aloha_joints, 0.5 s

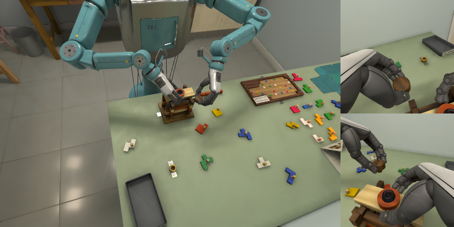R joints 66 37 -70 116 37 -55 91, 507 -4 157, -2 65 -76, 100 3 0, 51, tips 18 11 125, 24 77 125, 8 76 124. L joints 92 41 -91 108 49 -53 96, 573 73 184, 6 -51 -86, -99 -11 -1, 26, tips 15 -25 124, 25 -66 125, 7 -67 125. Torso joints 273. Base. Camera 942 -229 761, -48 23 -85, 28 95 10
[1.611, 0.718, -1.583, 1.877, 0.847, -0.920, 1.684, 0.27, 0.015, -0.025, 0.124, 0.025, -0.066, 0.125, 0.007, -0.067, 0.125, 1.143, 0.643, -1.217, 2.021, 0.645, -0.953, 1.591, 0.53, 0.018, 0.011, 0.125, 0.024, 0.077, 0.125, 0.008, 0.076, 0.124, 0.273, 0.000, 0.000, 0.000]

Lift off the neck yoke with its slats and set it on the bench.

[1.522, 0.702, -1.651, 1.451, 1.140, -0.554, 1.179, 0.12, 0.020, -0.063, 0.108, 0.021, -0.047, 0.118, 0.005, -0.047, 0.116, 1.332, 0.479, -1.328, 1.984, 0.673, -1.327, 1.546, 1.00, 0.015, -0.009, 0.124, 0.024, 0.102, 0.125, 0.007, 0.104, 0.125, 0.273, 0.000, 0.000, 0.000]
